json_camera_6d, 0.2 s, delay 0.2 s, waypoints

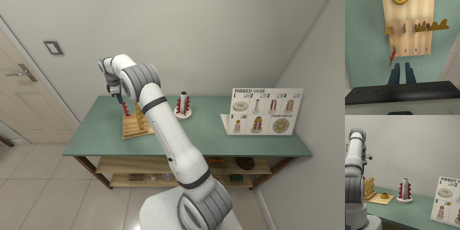R -316 -87 819, 0 69 72, 25 70 -67, 13. Camera 1525, 0 -70 -71
{"arm": {"position": [-0.316, -0.087, 0.819], "rotation": [0.969, -0.175, 0.175, 0.247, 0.698, -0.672], "gripper": 0.013}}

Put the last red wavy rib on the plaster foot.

{"arm": {"position": [-0.316, -0.101, 0.833], "rotation": [0.969, -0.174, 0.174, 0.246, 0.699, -0.672], "gripper": 0.023}}
